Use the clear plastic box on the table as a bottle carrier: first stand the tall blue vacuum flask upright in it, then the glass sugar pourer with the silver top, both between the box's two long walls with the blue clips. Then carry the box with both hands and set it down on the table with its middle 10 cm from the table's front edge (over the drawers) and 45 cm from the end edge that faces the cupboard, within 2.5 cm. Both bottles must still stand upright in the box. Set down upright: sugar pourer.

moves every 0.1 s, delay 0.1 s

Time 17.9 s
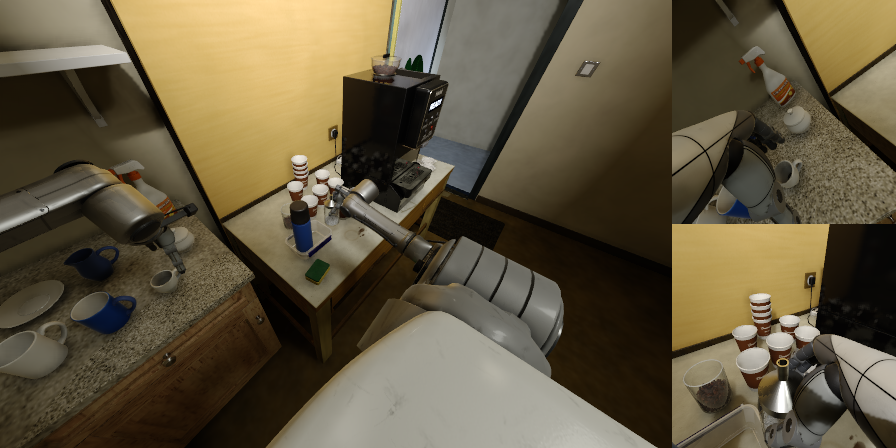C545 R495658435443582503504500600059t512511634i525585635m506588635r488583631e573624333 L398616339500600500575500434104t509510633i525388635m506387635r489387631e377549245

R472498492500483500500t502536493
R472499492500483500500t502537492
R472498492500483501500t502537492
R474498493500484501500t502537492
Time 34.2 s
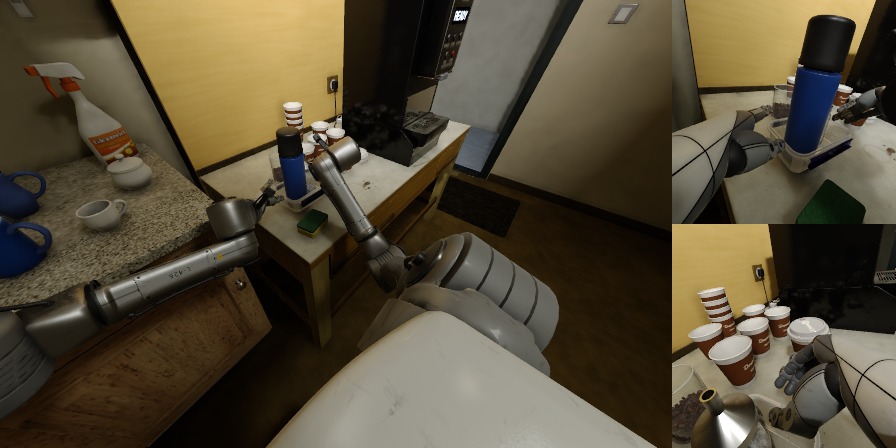C545 R489609435442574534550499587025t515530634i525571635m506571636r489572631e539629336 L465613380557572540552507415059t526412616i537342600m506330605r475340601e399574264

Re497507507 L500513499e501514501
R500499498e497506506 L500512499e501512501
Re497506506 L500510499e501511501
R500499499e498505506 L500508499e501510501
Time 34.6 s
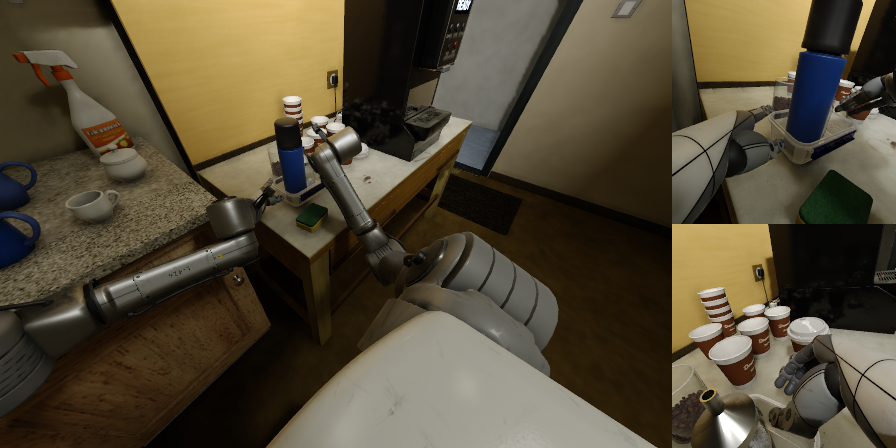C545 R489603435442574534550500587025t515530634i525571635m506571636r489572631e538627340 L464613380557572540552507415059t526412616i537342600m506330605r475340601e399574264

Re498504505 L500507498e501509500
L500506498e501508500
L500505499e501505500
L500503499
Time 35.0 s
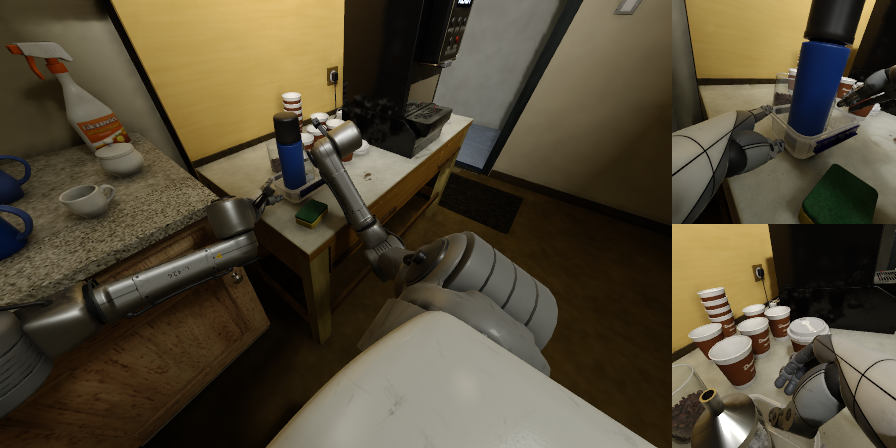C545 R489600435442574534550499587025t515530634i525571635m506571636r489572631e537626342 L464613380557572540552507415059t526412616i537342600m506330605r475340601e399575264

R500500499 L501501499
hold
L500500498
hold
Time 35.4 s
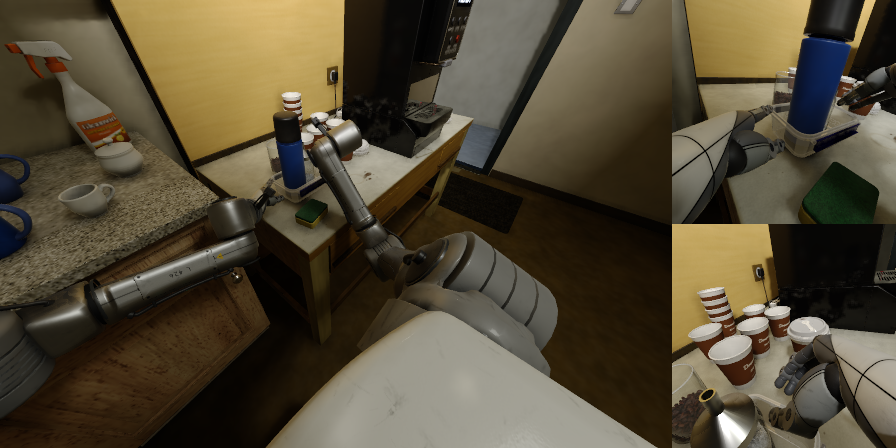C545 R489600435442574534550500587025t515530634i525571635m506571636r489572631e537626342 L465613380557572540552507415059t526412616i537342600m506330605r475340601e399575264

hold
L501499500
R501505499 L503499504
R502512500499500500500 L505499508
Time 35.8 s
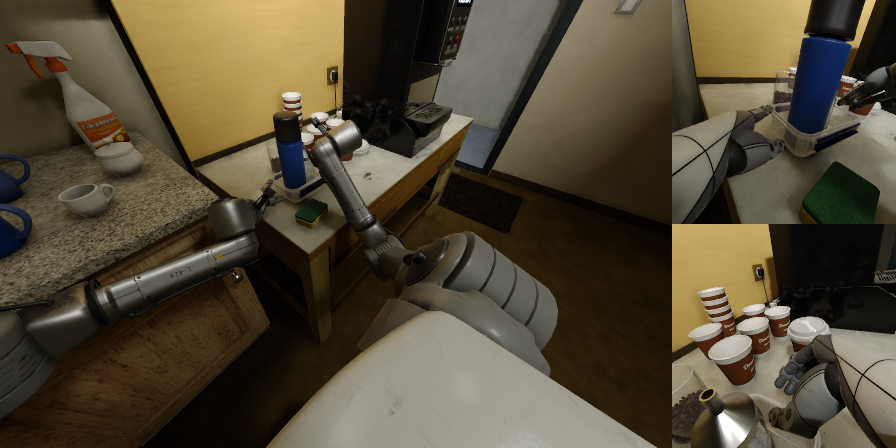C545 R489600435442574534550499587025t515530634i525571635m506571636r489572631e537626342 L465614381557572540552507415059t526412616i537342600m506330605r475340601e399575264

R502515500 L506500510
R501515499 L506501511
R500514499 L505501508
R500512499 L504501505
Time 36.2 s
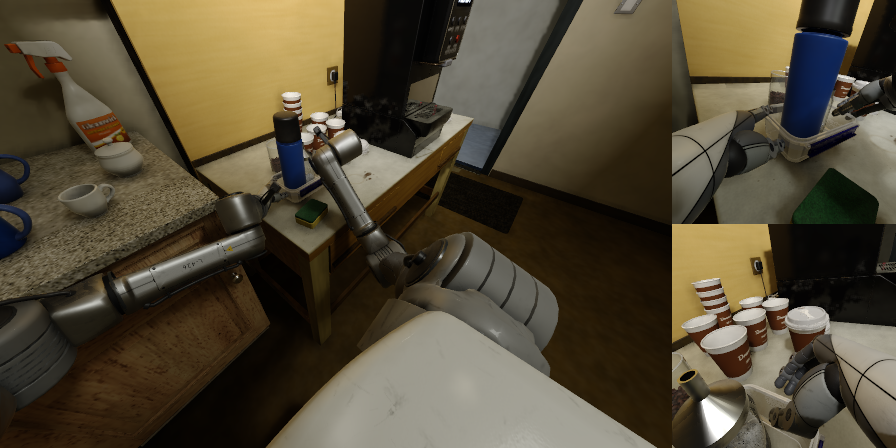C545 R489607435442575533550500587025t515530634i525571635m506571636r489572631e538628339 L467614385557572540551507414059t526412616i537342600m506330605r475340601e404575267

R500506498
R500501498 Lt500501500
hold
Lt500500499
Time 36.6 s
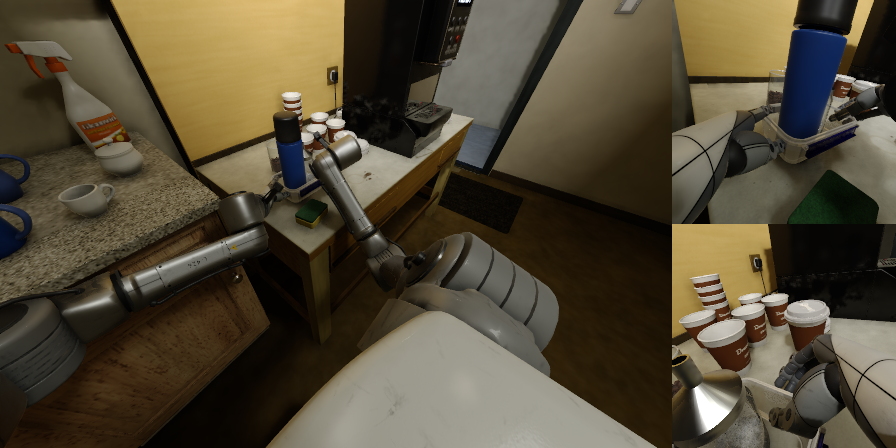C545 R489610435442575533550500587025t515530634i525571635m506571636r489572631e538630337 L468615387557572540552507415060t526412616i537342600m506330605r475340601e406576269

Rt500501500i500499500m500498500r500498500
Rt501505500i500496500m500494500r500495500
Rr500495500 Lt500499499
Rt501504500i500495500m500494499r500495500
Rt501504500i500495500m500494499r500495500
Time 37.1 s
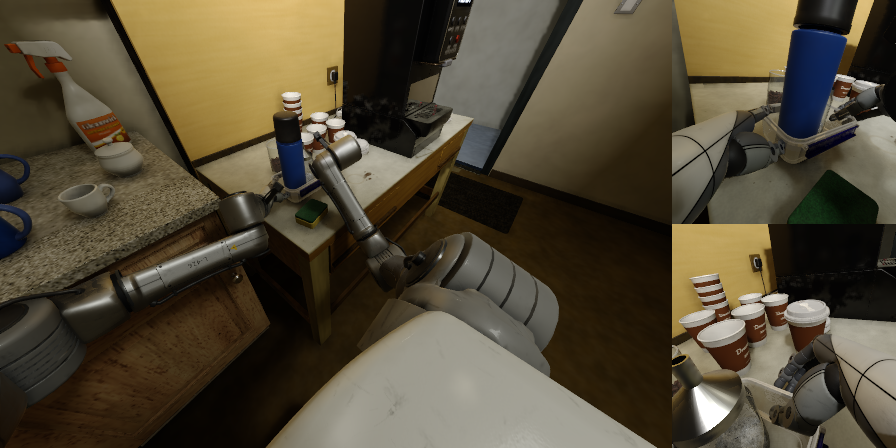C545 R489610435442575533550500587017t516534634i525568635m506566636r489568631e538630337 L468615387557572540552507415060t526413616i537342600m506330605r475340601e406576269

Ri500495500m500495500r500495500 Lt500498499
Rt501503500i500495500m500496500r500495500
Rt501504500i500495500m500496500r500495500
Ri500499500m500495500r500495500 Lt500499500
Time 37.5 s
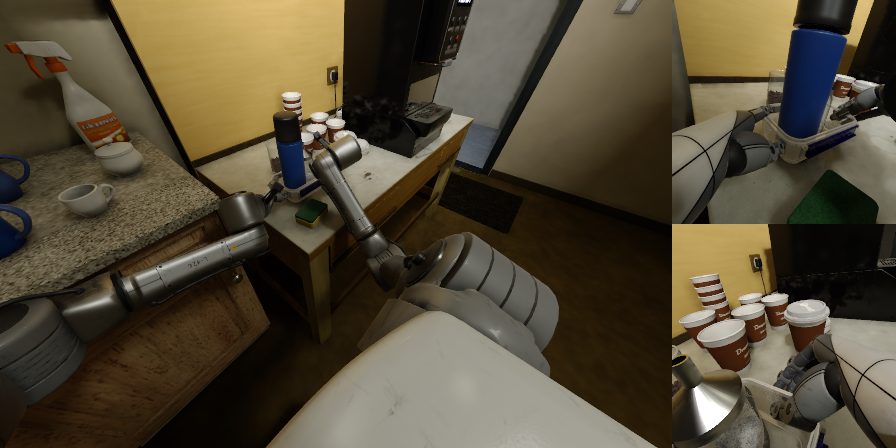C545 R489610435442575533550500587008t516538634i525563636m506560635r489562631e538630337 L468615387557572540552507415060t526412616i537342600m506330605r475340601e406576269

Rt500501500i499498499m500501500r500495500
Rt501513495i498492496m500498498
Rt503525489i497484493m500495496 Lt500499500
Rt504533484i497480492m499492496 L501499499
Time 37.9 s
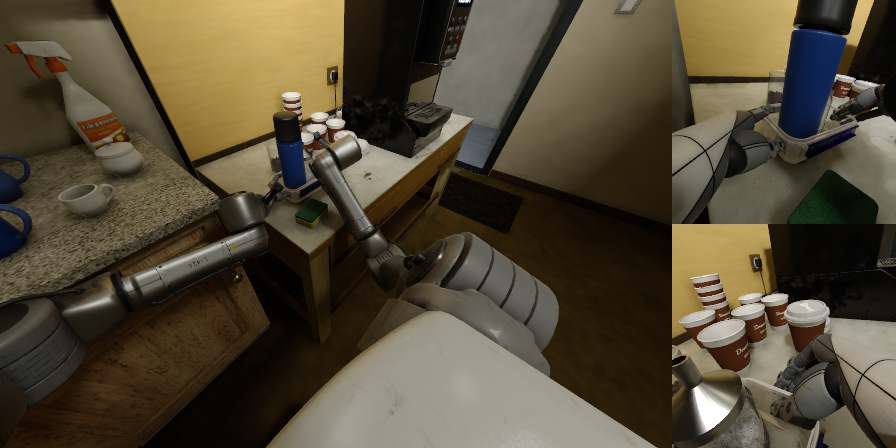C545 R489610435442575533550500587004t517539634i525561635m506558635r489556632e538630337 L468615387557572540552507415059t526412616i537342600m506330605r475340601e406576269

Rt503530486i497481492 L503499502
R501497499t503528486m499494497r500499500 L505499504t500501500
Rt502527487i498481491m500493497 L507498505t500502501
R500497498501499501500t502526487i500480491m500492496 L506497505t500501500
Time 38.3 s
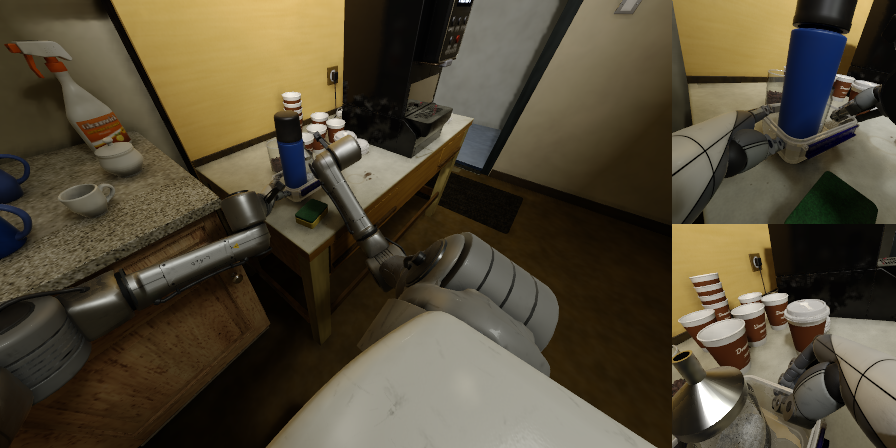C545 R489610435442575533550501587000t518545632i521560635m506556633r489555632e538630337 L469615388557572540552507415059t526411616i537342600m505330605r475340601e407576269

R499495497504499504500t501525488m500490495 L505494503m501500500e507495507
R498493496506499505500t501524489i494481492r500495498 L505491501e503492504
R498492496504499504500t501524489 L505489500t501496497m503500499e502490504
R498491496t501524488i493480491 L504488500501502500500m504500499e502490504
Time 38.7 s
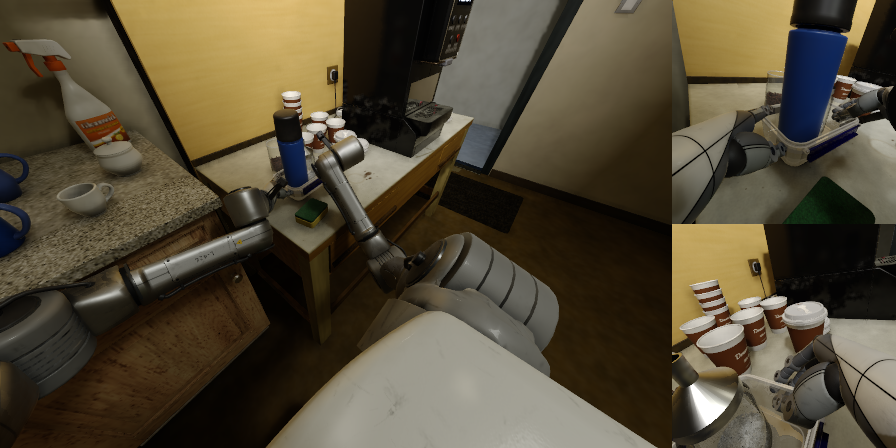C545 R490608436439571535550500587000t518545632i529561636m506557634r489555632e539631336 L470613389556572541553506416064t525416619i537342600m503331606r475340601e409574270

R497493495t501524489i494478490r500496498 L503491500t501495496m505499498
Rt501523489 Lt502493495m505497496
R497498496t500523489 Lt502492494m505497495
R497498496501500500500t500522489m500488494 Lt502492493m505498495
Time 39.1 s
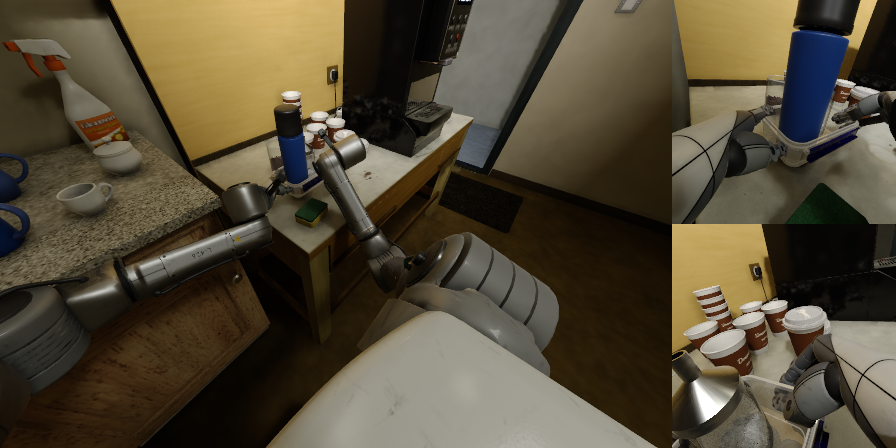C545 R490606435438570536550499587000t518546632i519560635m506558634r488555632e539631336 L470610389556571541554507416063t526415619i537342600m504331607r475340601e408572271

Rt499522489i503479490r501495498 Lm505499497
R497497496t499522489 Lm505498495
Rt499522489 Lm505497494
Rt499522489i497481492r500496498 Lt501494495m505497493
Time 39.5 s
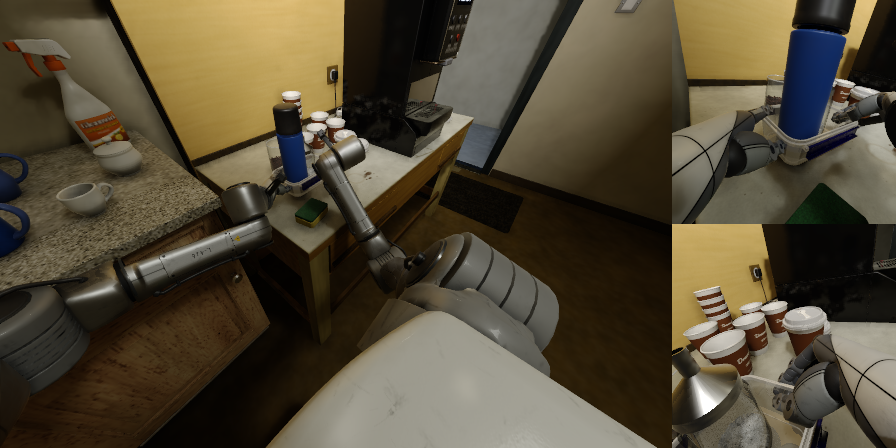C545 R490606436438570537550498587000t518546632i524561635m508558634r489554631e539631336 L470610389557571541553507416061t526413617i537342600m506330605r475340601e408572271

Rt498522489i496482492 Lm504497493
Rt498522489i496480491m497488493 Lt501494495m504497493
Rt498522489i498479490 Lm503497493
Rt498521490i501478490m499487493 Lm503497493
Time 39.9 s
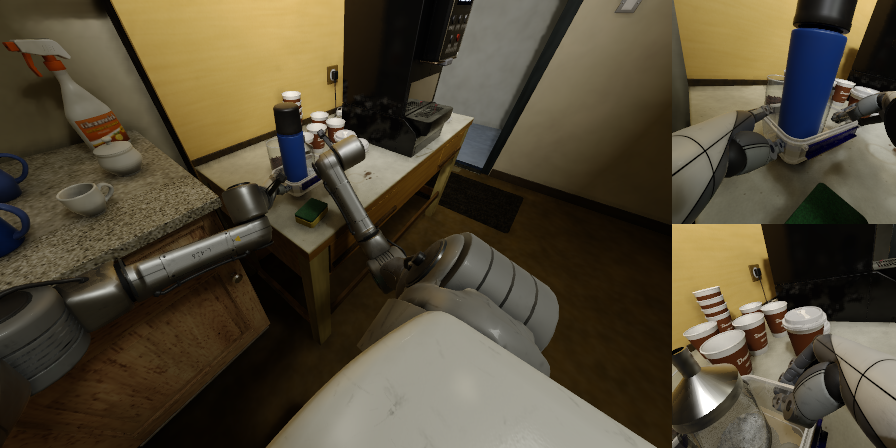C545 R490606436438570537550499587000t518546632i520561635m507558634r489554631e539631336 L470610389557571541553506416060t527411615i537342600m507328602r475340601e408572271

Rt497521490i503478490r500495498 Lt501497497m503497493
Rt497521490r500496498
Rt497522489 Lm502498494
Rt497522489i500479490 Lt501498498
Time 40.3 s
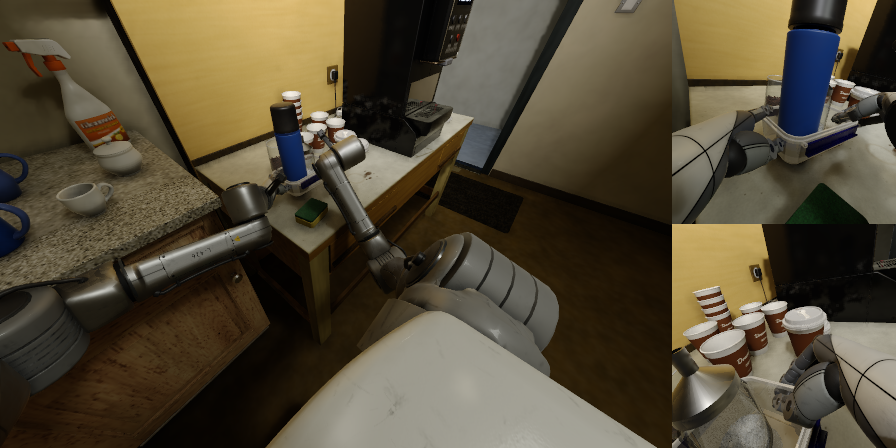C545 R490607436438570537550498587000t518546632i521560635m508557634r489553631e539631336 L470610389557571541553507416060t527410615i537342600m508327600r475340601e408572270

Rt496522490r500497499 Lm501498495
Rt496522490i499480491m497487493 Lm501498495
Rt496522489i498481491 Lm501498495
Rt496522490 Lt501497497m501498495
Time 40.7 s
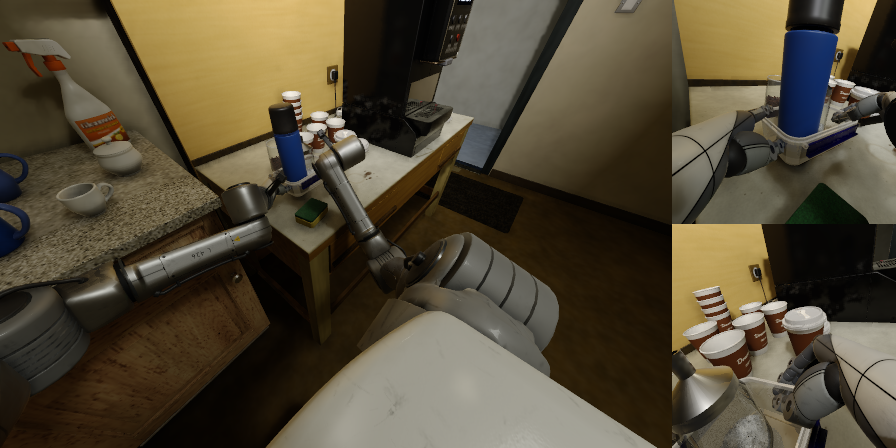C545 R490607436439570537550499587000t518545632i524560635m508557634r489553631e539631336 L470610389557571542553507416061t526412616i537342600m507326599r475340601e408572270

Rt496522489i497482492r500496498 Lm501498495
Rt495521490i498480491 Lm501498495
Rt495521490 Lm501498495
Rt495521490i497483492r500497499 Lt501496497m501498495
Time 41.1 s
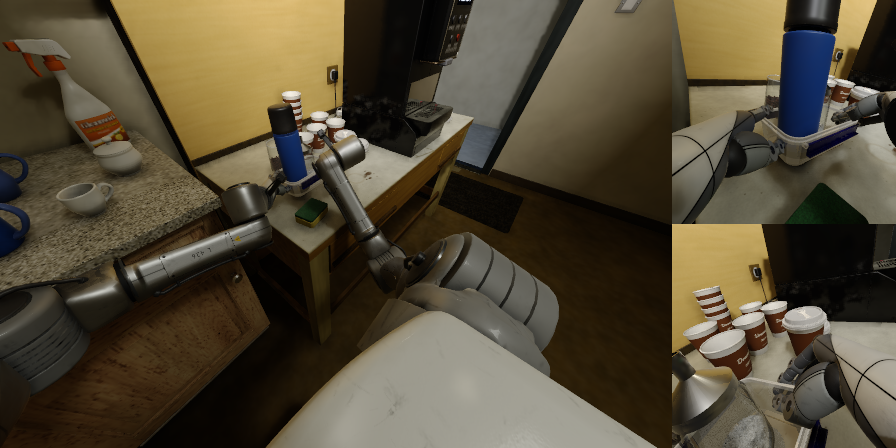C545 R490607436438570537550499587000t518546632i525560635m504557633r489553631e539631336 L470610389557571541553507416062t526412616i537342600m506327600r475340601e408572270

Rt495523489i493487494 Lt501495497
Rt495524489 Lt501495496m502498495
Rt495522489i496482492r500496498 Lt501495496m502498495
Rt494521490 Lm502498495
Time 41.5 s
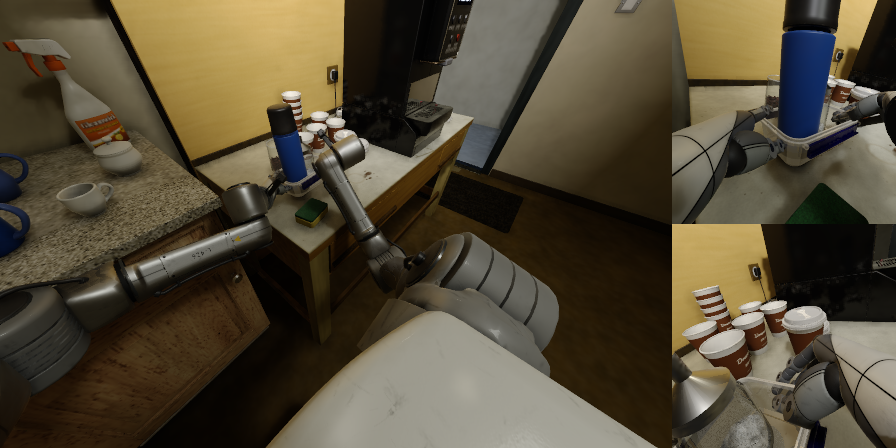C545 R490607436438570536550499586000t518545632i525561635m504556633r489554631e539631336 L470610389557571542554507416062t526412617i537342600m505327600r475340601e408572271

R497497496501499501500t494521490 Lm502498496
Rt494522490i495482492
Rt494522490 Lt501495495
Rt494522490m501488493
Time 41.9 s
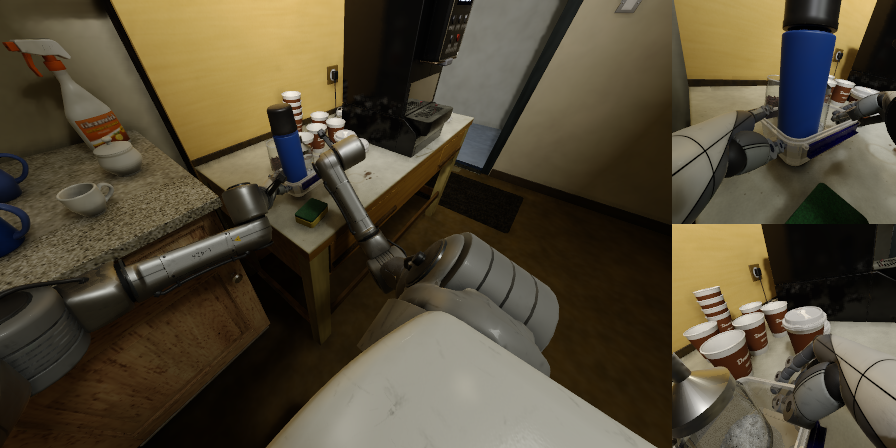C545 R490606436438570537550499587000t518545632i528560635m504556633r488553631e539631336 L470610389556571542553507416062t526413617i537342600m506326599r475340601e408573270

Rt494522490 L504498500m503499496
R497499495t493522490m502487493 L504499500t501494495
R497501495t493522490m504487492 L503500500
R497503495t493522490i494482492 L503502500
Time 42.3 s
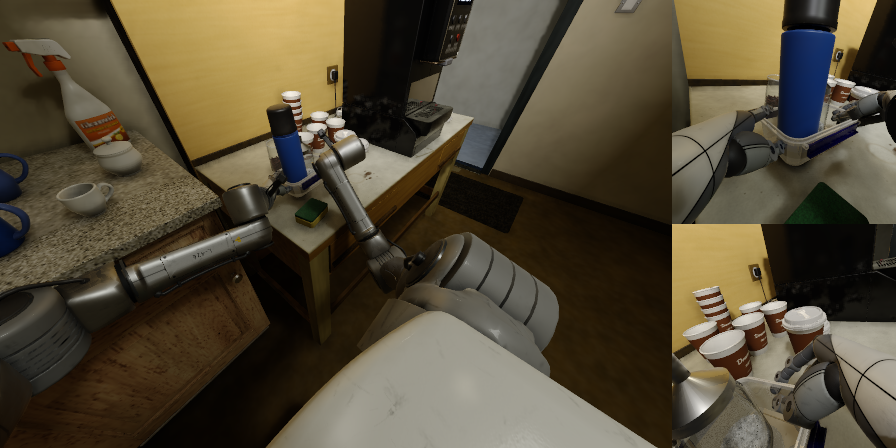C545 R490607436438570537550499586000t518545632i528560635m502556633r488553631e539631336 L470611389556571542554507416063t526413617i537342600m506326599r475340601e408573270

R497504496t493522490 L504503500
R496504496t493522490 L504504500t502493494
R496504496t493522490i495481491m503486492 L504505500m502499496
R496505496t493522490 L503505500m501499497
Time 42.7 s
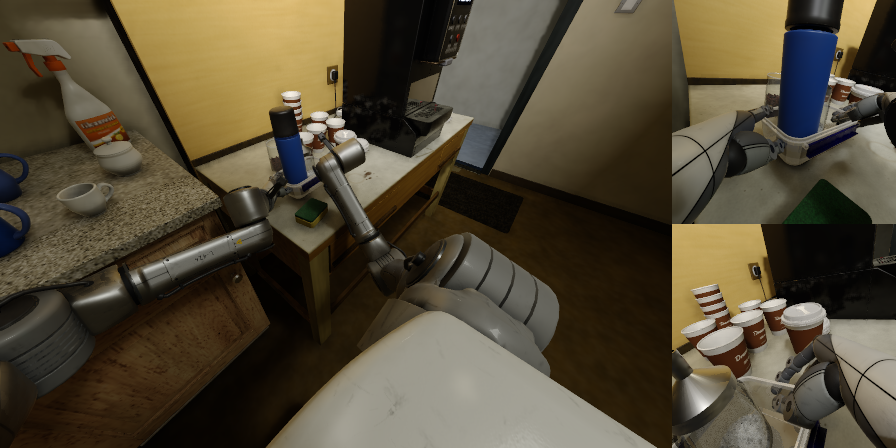C545 R490609436438569537550499587000t518545632i527560635m502555633r488553631e539632335 L470613389556571542553507416061t526411616i537342600m507326599r475340601e408575270

R497504496t493521490m502487492 L503504500t501496496
Rt493522490m498489494 L502501497t501497497m500499497
Rt493522490 L500499494m500499497
Rt493523489m500488493r500498499 L498499492m500499497
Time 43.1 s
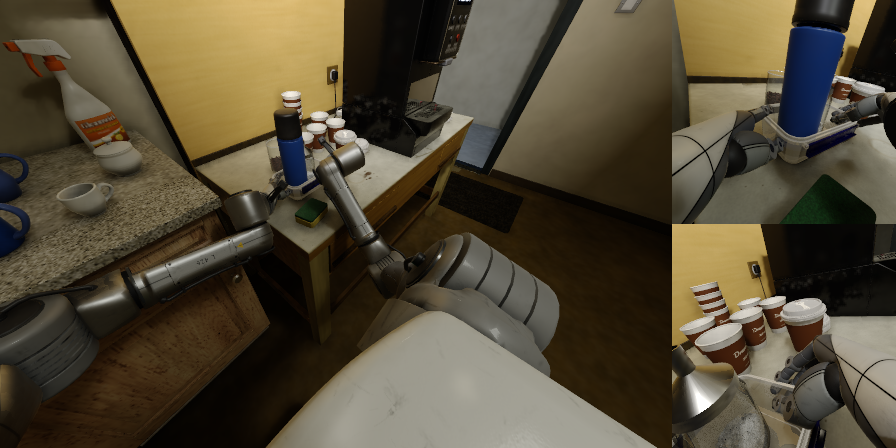C545 R490611436438569537550499587000t518544633i528559635m505555633r488552630e539633333 L469614389556571542553507416059t527410614i537342600m507326599r475340601e408576270

Rt493524489 L497499492t500499499m500499497
Rt493524488i494483492m502488492 Lm500499497
Rt493525489m503488492r500501500 L500499497t500501501m499502502
Rt493525488r501500500 L500499498t499503503m499503504
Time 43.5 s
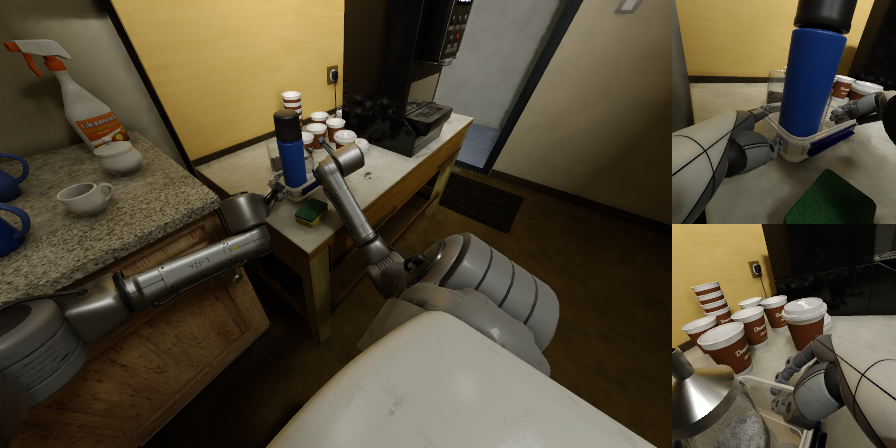C545 R489611435437569537550499587000t517543633i526558634m503554632r488551630e539633333 L469614387557571541552507415057t527408613i537342600m507327601r475340601e406576269

Rt493525488m501490493r501499500
Rt493525488m500491494r500498499 L499499499500499500500
Rt493525489m499492496 L496499501500497500500t500501501m500496495
Rt493526488m497494496 L493500503500495500500m500497496
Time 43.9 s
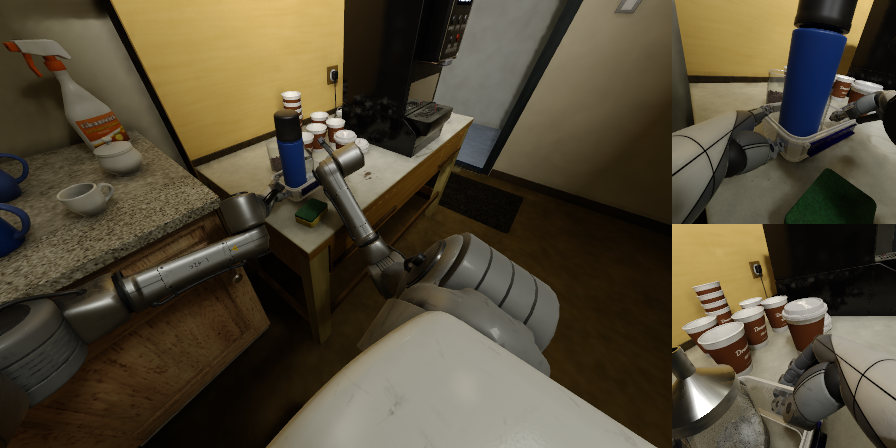C545 R489611435438569537549499587000t517542633i522557634m508554632r489551630e539633333 L468615386557572541552507415057t527411616i537342600m506333609r475340601e406576268

Rt493526488m499492496 L490500506501492500500
Rt493526488m499491495 L488500509501489499500e510506504
Rt493526488 L488500512501488499500e513502507
Rt493526488 L491499512501490500500e514498509
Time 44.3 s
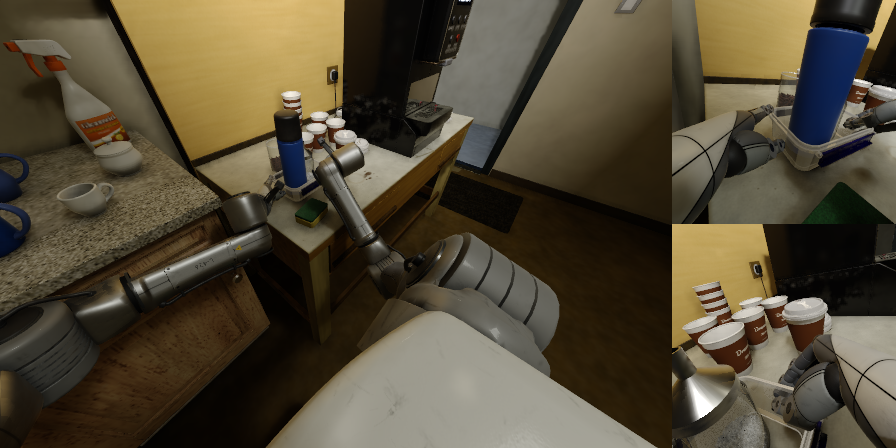C545 R489611435438569537549499587000t517542633i522557634m507554632r488551630e539633333 L464615390552571548562507422059t526412616i538342600m506332607r475340601e408579269

Rt493525489m499492496 L494499510501492500500e512495508
Rt493518493i501489496m499494497 L496499507501494500500e510494507
Rt493517493i501490496 L501498506e510493507
R500498498t493520492i500489496 L505497506e511492508
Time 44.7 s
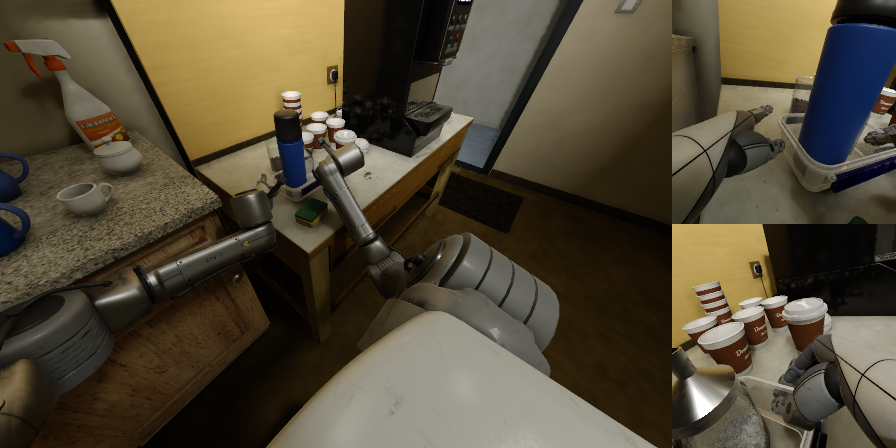C545 R489611435438569537549499587000t517542633i523557634m507554632r488551630e539633333 L461615395546570554571508430059t526412616i537342600m506332607r475340601e413577272

Rt494524490i498488495m499492496 L506497505500500500500e510492507
Rt494527488i497485493m499491495 L507496504e509491506
Rt494526488m499490494r500498499 L507494504e509490507
R498497497t494524489i498483492 L507493502e507489506
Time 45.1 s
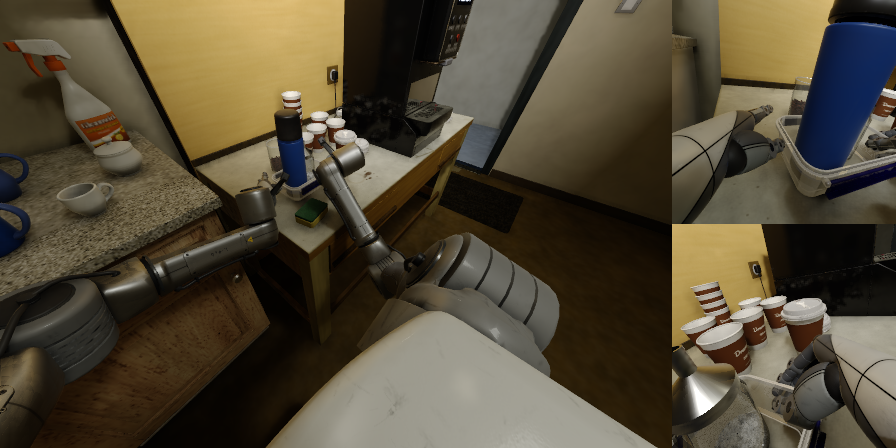C545 R490611435438569537550499587000t518544633i524559635m507555633r488552630e539633333 L462615398545570555572507431058t527411615i537342600m506332607r475340601e416573274

R497496496501499501500t493524489i498481492 L506491500e505488506
R497494496502499502500t493523489i498481492 L506491500e504487504
R497494496502499502500t493523489 L506492500t499503502e504488503
R497494497t493523489i499481491 L505493499e504490504
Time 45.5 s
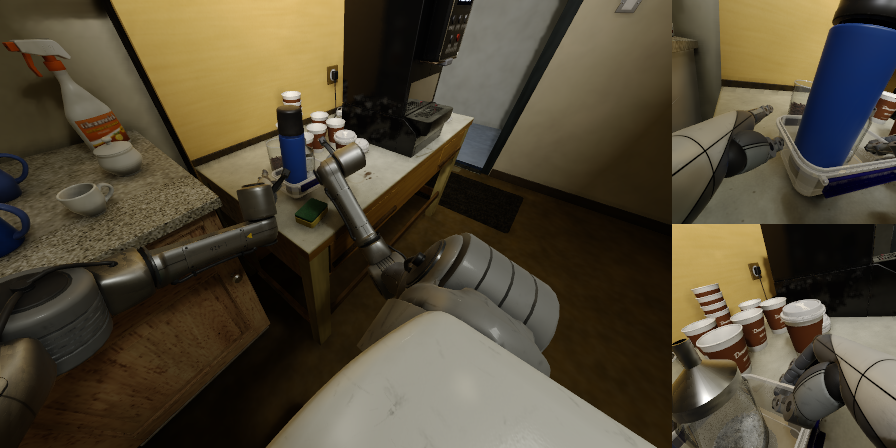C545 R490610435437568538550498587000t518544633i522560635m507556633r488551629e540633332 L462613399545570556573507432056t527409614i537342600m506332607r475340601e416568275

R496496496501499501500t493524489i495484493 Lt499504503
Rt493524488r501497499 Lt499504502
R496498496t493524489i496483492
Rt492523489 Lt499504503
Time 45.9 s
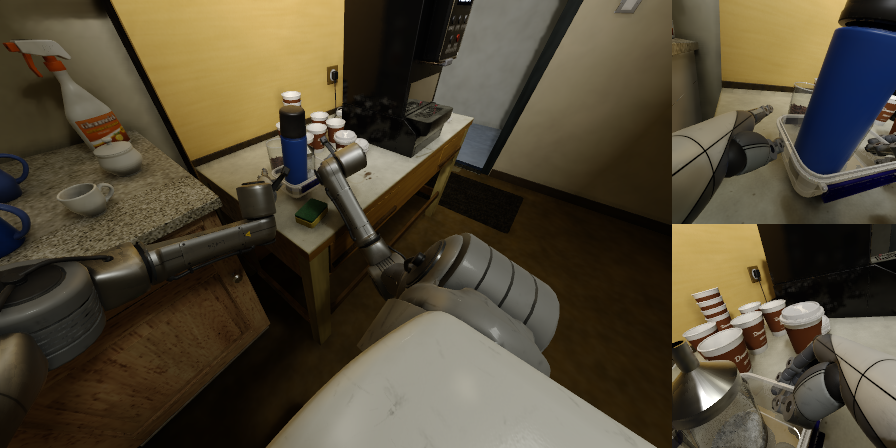C545 R490609435436566539550498586000t518544633i526559635m507556633r489551630e539634332 L462612398545570556573507432058t527411615i537342600m506332607r475340601e415566276

Rt492523489
Rt492523489 Lt499504504
Rt492523489
Rt492523489 Lt499502502
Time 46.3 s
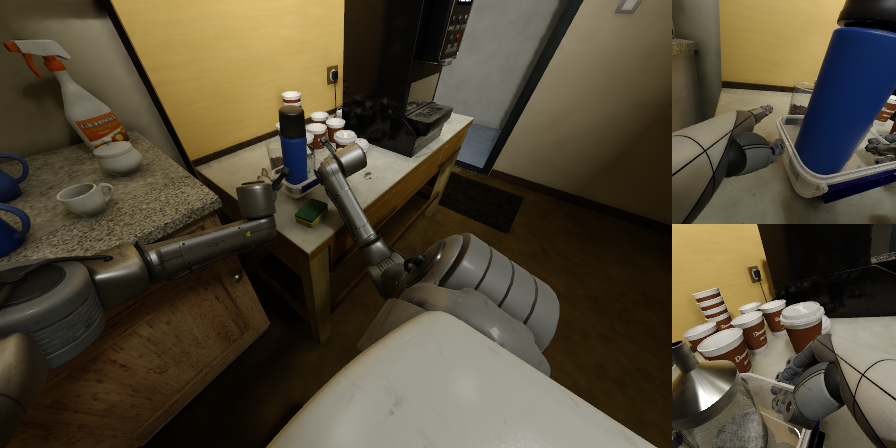C545 R490610436436566539550498586000t518544633i526559635m507556633r489551630e539634332 L462612398545570556573507432059t526412615i537342600m506332607r475340601e415566276

Rt492523489
Rt493523489
Rt493523489 Lt499503503
Rt493523489
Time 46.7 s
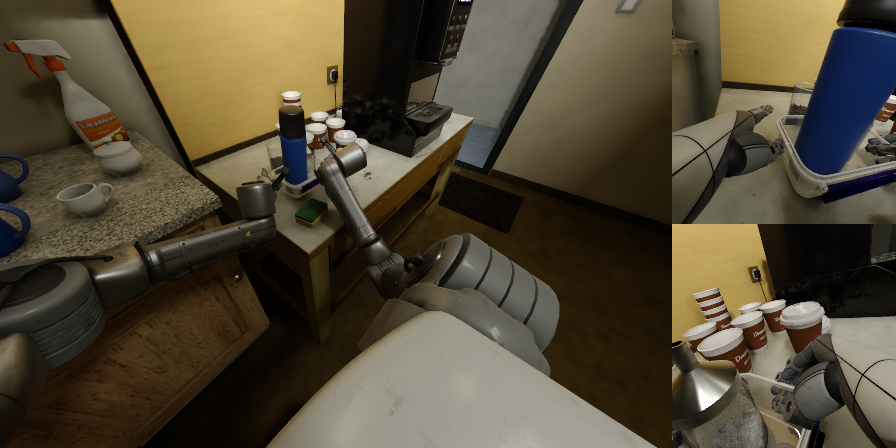C545 R490610436436566539550498586000t518544633i526559635m507556633r489551630e539633332 L462612398545570556573507432059t526412615i537342600m506332607r475340601e415566276

Rt493523489r500496498
Rt493523489
Rt493523489m498489493
Rt493523489
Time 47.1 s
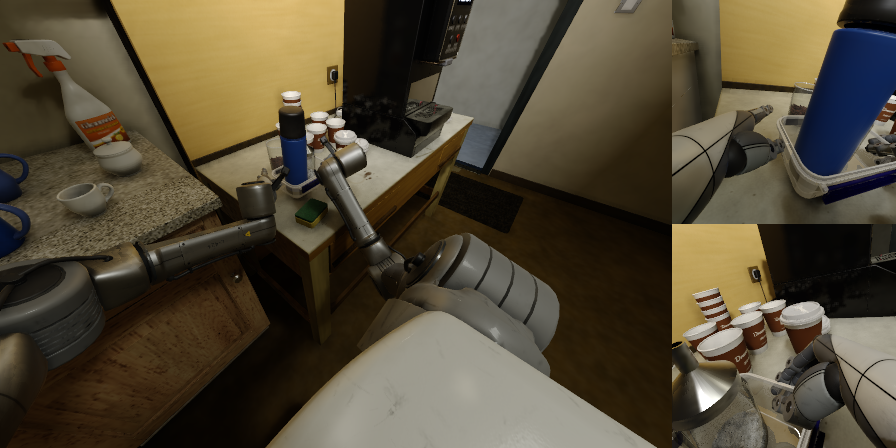C545 R490610436436566539550498586000t518544632i526559635m507556633r489551630e539634332 L462612398545570556573507432059t526412616i537342600m506332607r475340601e415566276

Rt493523489
Rt493523489m499488493
Rt493523489
Rt493523489
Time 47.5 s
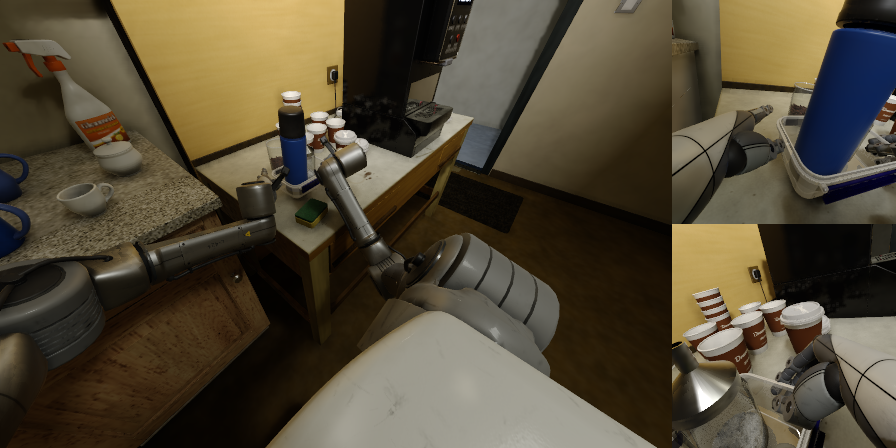C545 R490610436436566539550498587000t518544632i526559635m507555633r489551630e539634332 L462612398545570556573507432059t526412616i537342600m506332607r475340601e415566276

Rt493523489m498489493
Rt493523490m498489494
Rt493523489
Rt493523489
